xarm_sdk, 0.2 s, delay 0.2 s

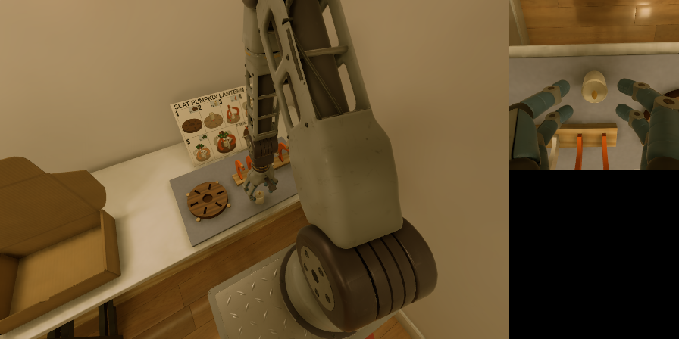R 548 -55 94, 0 0 -100, -4 100 0, 58, tips 18 -37 147, 18 37 147, -18 37 147, -18 -37 147. Base. Head -27 51. Camera 182 156 746, 56 -29 -78, -45 -89 0
arm.set_servo_cartesian([548.2, -54.5, 94.1, 179.9, 0.0, -177.9])
arm.set_gripper_position(390)
arm.move_thumb(18.4, -37.1, 147.1)
arm.move_index(18.4, 36.8, 146.9)
arm.move_middle(-18.4, 36.8, 146.9)
arm.move_ring(-18.4, -36.8, 146.9)
base.move(0.0, 0.0, 0.0)
head.move(-27.0, 51.0)

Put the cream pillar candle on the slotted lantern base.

arm.set_servo_cartesian([547.9, -54.8, 83.0, 180.0, 0.0, -178.0])
arm.set_gripper_position(276)
arm.move_thumb(18.4, -27.7, 147.1)
arm.move_index(18.4, 27.8, 147.0)
arm.move_middle(-18.4, 27.8, 147.0)
arm.move_ring(-18.4, -27.8, 147.0)
